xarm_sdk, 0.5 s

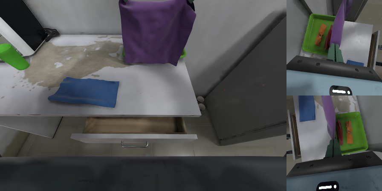R 653 -148 401, 16 56 -81, 98 -1 19, 2. L 657 54 403, 17 -56 -81, -98 0 -20, 2. Base. Head 0 57. Camera 233 0 499, 54 0 -84, 0 -100 0
right.set_servo_cartesian([653.2, -148.1, 401.5, 166.5, -33.7, 97.2])
right.set_gripper_position(13)
left.set_servo_cartesian([657.4, 54.2, 403.0, -166.1, -33.5, -97.6])
left.set_gripper_position(13)
base.move(0.0, 0.0, 0.0)
head.move(-0.1, 57.4)

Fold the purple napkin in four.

right.set_gripper_position(29)
left.set_gripper_position(31)
base.move(0.0, 0.1, 0.0)
head.move(-0.2, 57.2)
